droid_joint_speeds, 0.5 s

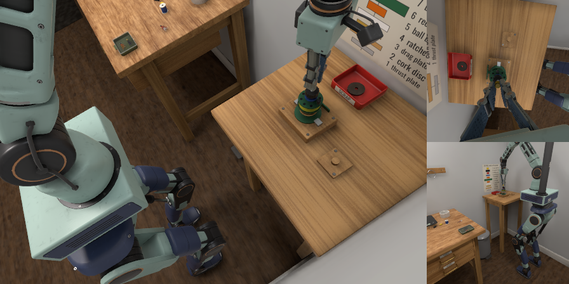R joints -4 34 -17 92 12 56 51, 553 -79 987, 0 0 -100, -93 -38 0, 14. Torso joints 380. Base. Camera 246 -355 1479, 8 48 -87, 85 -49 -19

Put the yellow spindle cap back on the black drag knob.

[0.01, 0.02, 0.00, 0.01, 0.01, -0.03, -0.01, 1.00, 0.000, 0.000, 0.000, 0.000]
